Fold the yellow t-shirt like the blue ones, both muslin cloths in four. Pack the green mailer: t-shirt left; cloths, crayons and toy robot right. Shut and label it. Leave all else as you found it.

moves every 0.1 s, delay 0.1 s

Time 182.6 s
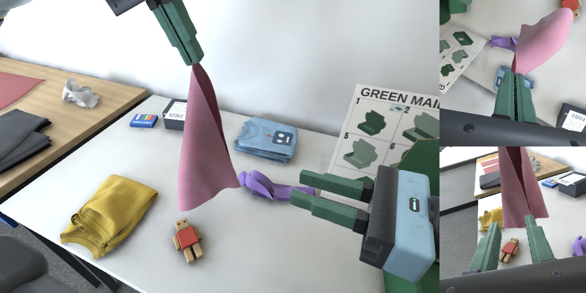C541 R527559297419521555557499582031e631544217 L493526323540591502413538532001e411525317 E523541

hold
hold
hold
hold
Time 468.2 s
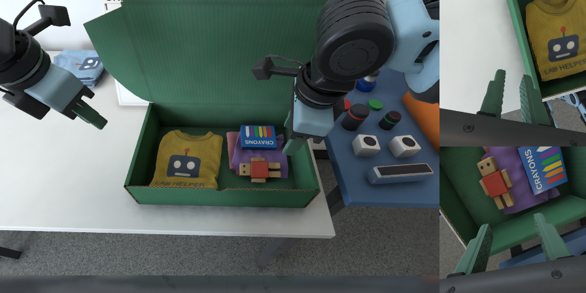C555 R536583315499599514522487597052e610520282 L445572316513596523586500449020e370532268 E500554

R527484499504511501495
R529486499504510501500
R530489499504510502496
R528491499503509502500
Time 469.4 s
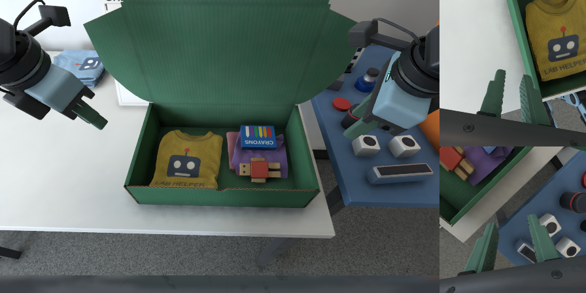C555 R561572314500597526551478583037e629520262 L445572316513596523586500449020e370532268 E500554

hold
hold
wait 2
E500491
E500468
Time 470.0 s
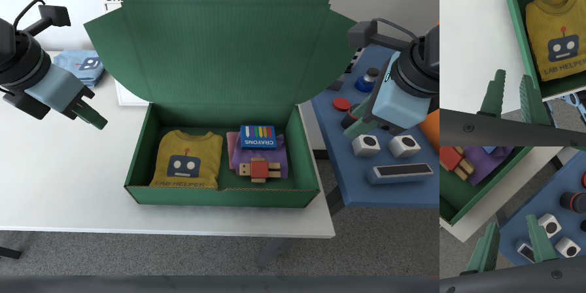C554 R561573314500597526551478583034e629520263 L445572316513596523586500449020e370532268 E500554

E500440
E500420
E500421
E500443
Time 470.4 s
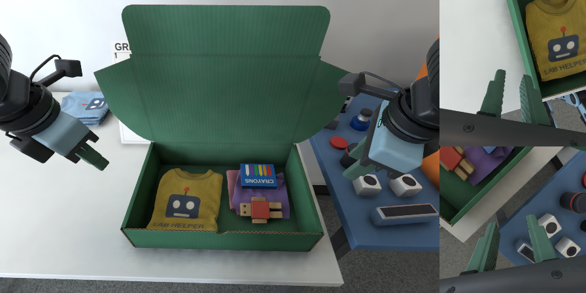C540 R561578311500597526551478583034e629525259 L445578313513596523586500449020e370537265 E500540

hold
hold
hold
hold
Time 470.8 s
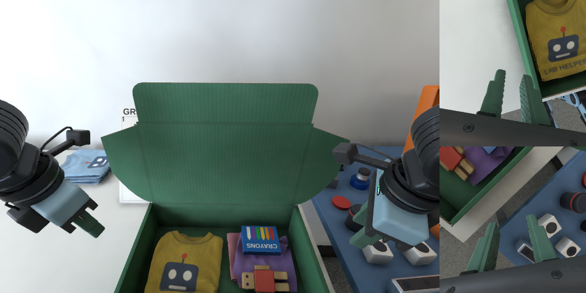C532 R561581309500597526551478583034e629528258 L445581312513596523586500449020e370541263 E500532

hold
hold
R502497501500499502500 L498497502500502499500
R504494503500498503500 L496494504501505499503
R506492505499496504500 L494492505501507498500
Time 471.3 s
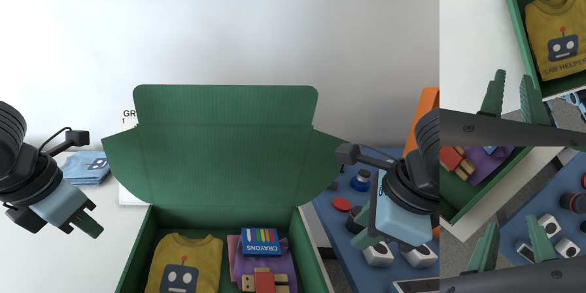C532 R561580310498597526550479584034e630529258 L445580312515596523585499447021e370541263 E500531

R507490507499495506500 L492490507501509498503
R509488508499495507500 L491488509501511497500
R510487509499494508500 L491487510501513497503
R510486510498493508500 L491487511501513497500
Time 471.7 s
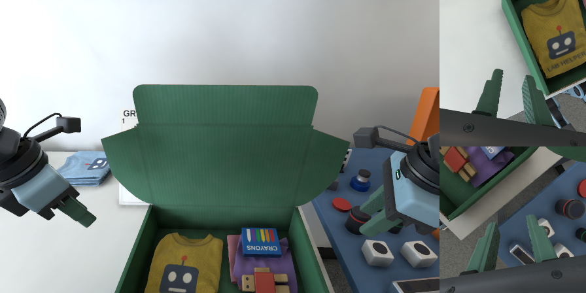C532 R565576313488596524546484588034e633531253 L441575315522595521576497435029e368541260 E500531

R509486510498493508500 L491486511501514496500
R508487510498493508500 L491487511501514496500
R508488511499493508500 L492488512502513497505
R507488511499493508500 L493489512502513497500
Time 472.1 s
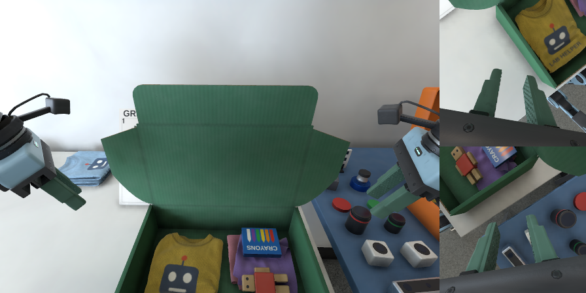C532 R569570317473595519537492593034e635532251 L438570320531593518561495421034e367541259 E500531

R506488511498494508500 L494489512501514496500
R504489511499494508500 L496489512502513495500
R504489511500494508500 L496489512503512493500
R504489511501494508500 L496488511504511492500
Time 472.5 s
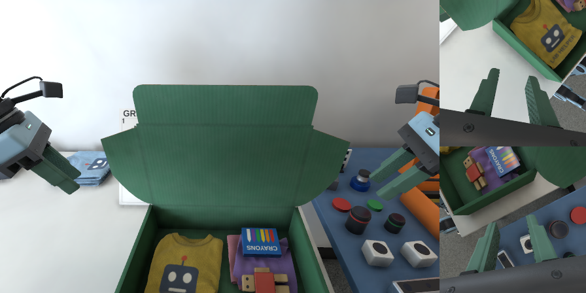C532 R571564322458590513527498596034e635534251 L435564326542590512541493409034e368542261 E500531

R504489511501494508500 L496489511504511492500
R503488511501494509500 L497489512503511492500
R503489511501494509500e497500505 L498489512503511493500
R503490512501494508500e496498506 L498489512504511493500e505498507
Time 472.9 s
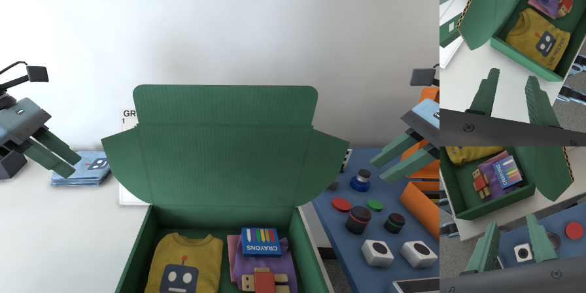C532 R573560326447584510519500598034e634535253 L434560331553584509526494404034e369543262 E500531

R503490513501494508500 L498490513504511492500
R502491514501494508500 L498491514503511491500
R501493515501495508500 L499494515503511492500
R500495516501495508500 L500495517503510492500
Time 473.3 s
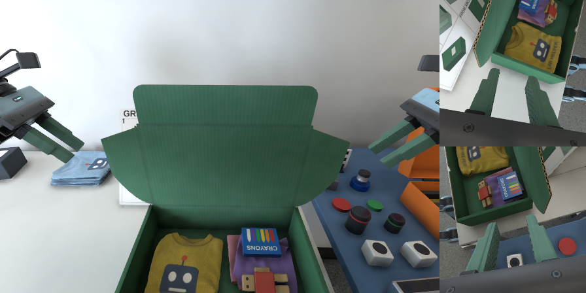C532 R574555332436577506510500600034e632534257 L433555336564577503509496400034e372543267 E500531

R501496517501495508500 L500496517503510493500
R501498519500496505500 L500498519502506496500
R500499520 L501500520501502498500
R500500519 L501500519
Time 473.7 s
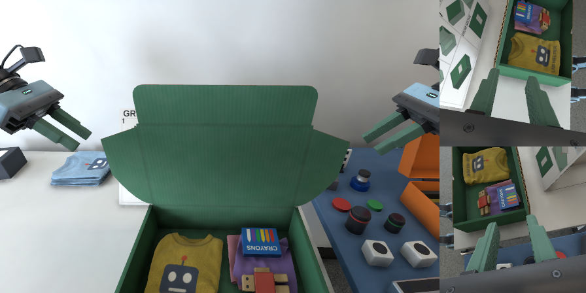C532 R574554341429571502503500600034e625535266 L433554345571571497497500400034e381543275 E500531

R500500515 L500500515
R500500508 L500500508
R500500503
hold
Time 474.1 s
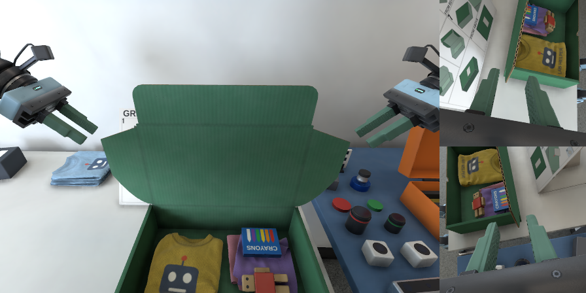C532 R574554345429571502503500600034e622535269 L433554349571571498497500400034e385542278 E500531

hold
R498502500 L503502500
R495504500500500500497 L505504500500500500497
R493507500e501501498 L507506500
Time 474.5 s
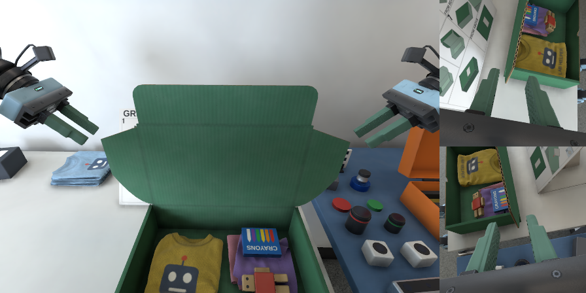C532 R573555345429571502503500600032e622536269 L435555349571571498497500400033e385543278 E500531

R491509500500500500496e501500498 L509508500500500500495
R489510501 L511510500e499501500
R488510501500500500495 L512511500500500500495e499501500
R487511500 L512511500e500504501
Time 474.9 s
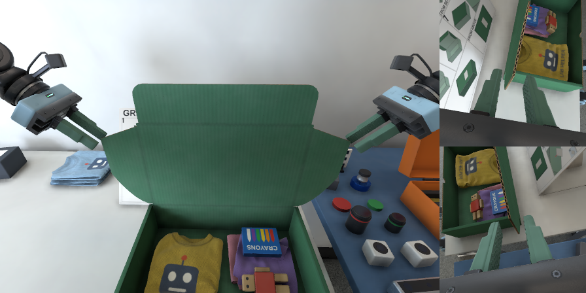C532 R569558345429571502503500600023e622535269 L438558349571571498497500400023e385544278 E500531

R488512500500500500489 L512512500500500500496e501507501
R489511500 L511511500
R490510500501500500496 L510510500500500500496
R492508500 L508508500
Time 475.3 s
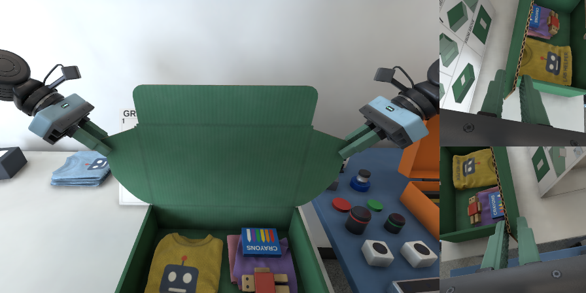C532 R564563345429571502503500600006e621537270 L443563349571571498497500400015e385546279 E500531

R495505500 L506505499500500500496
R497503500
L500501500500500500497
hold
